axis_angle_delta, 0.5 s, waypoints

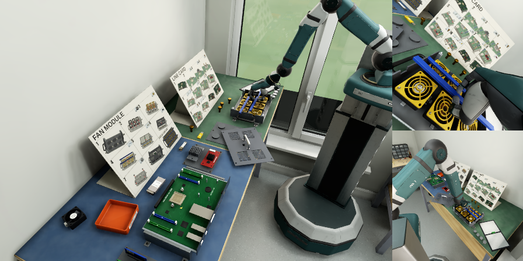R 243 -485 54, -1 0 -100, 33 -94 0, 1, tips 18 34 106, 19 57 108, 7 44 67. Base. Camera 1393 148 832, -57 -54 -62, -69 72 0

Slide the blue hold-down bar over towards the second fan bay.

position: 2.3 -6.6 -0.2; rotation: -0.06 0.79 -0.61 0.1; gripper: 0.0; thumb: 0.0 0.4 -0.2; index: 0.1 -0.6 -0.3; middle: 0.0 0.1 -0.5
base: 0.0 0.0 0.0
